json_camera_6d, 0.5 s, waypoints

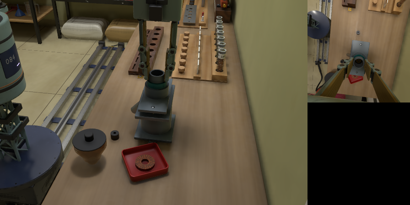R 10 -92 872, -2 82 57, 99 9 -11, 45. Camera 637, 1 -82 -57
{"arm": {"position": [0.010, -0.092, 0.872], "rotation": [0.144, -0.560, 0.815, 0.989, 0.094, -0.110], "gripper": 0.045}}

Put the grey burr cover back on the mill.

{"arm": {"position": [0.010, -0.080, 0.880], "rotation": [0.143, -0.561, 0.816, 0.990, 0.094, -0.109], "gripper": 0.035}}
